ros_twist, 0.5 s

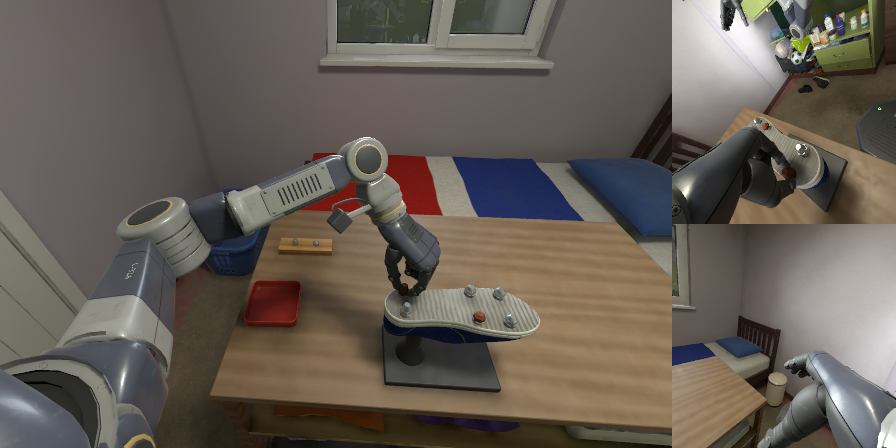R 302 -502 373, 61 8 -79, 60 -70 39, 96, tips 15 -12 123, 21 106 124, 4 106 125, -13 107 122, -28 104 102. L 496 51 194, 0 0 -100, 22 98 0, 4, tips 15 -33 124, 16 -59 125, 7 -44 66, -10 -40 59, -21 -40 53. Base. Head 22 39. Camera 113 30 635, 72 29 -63, 37 -93 0

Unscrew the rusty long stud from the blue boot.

right_twist: {linear: {x: -0.001, y: 0.000, z: 0.000}, angular: {x: 0.00, y: 0.00, z: 0.00}}
right_gripper: {position: 0.096}
right_thumb: {thumb_x: 0.000, thumb_y: 0.000, thumb_z: 0.000}
right_index: {index_x: 0.000, index_y: 0.000, index_z: 0.000}
right_middle: {middle_x: 0.000, middle_y: 0.000, middle_z: 0.000}
right_ring: {ring_x: 0.000, ring_y: 0.000, ring_z: 0.000}
right_little: {little_x: 0.000, little_y: 0.000, little_z: 0.000}
left_twist: {linear: {x: 0.000, y: 0.004, z: 0.000}, angular: {x: -0.01, y: 0.01, z: 1.70}}
left_gripper: {position: 0.000}
left_thumb: {thumb_x: 0.001, thumb_y: 0.002, thumb_z: 0.002}
left_index: {index_x: -0.001, index_y: -0.003, index_z: 0.000}
left_middle: {middle_x: 0.000, middle_y: -0.002, middle_z: -0.007}
left_ring: {ring_x: -0.002, ring_y: -0.003, ring_z: -0.004}
left_little: {little_x: -0.001, little_y: -0.002, little_z: -0.003}
cmd_vel: {linear: {x: 0.000, y: 0.000}, angular: {z: 0.000}}
head: {pan: 0.00, tilt: 0.00}
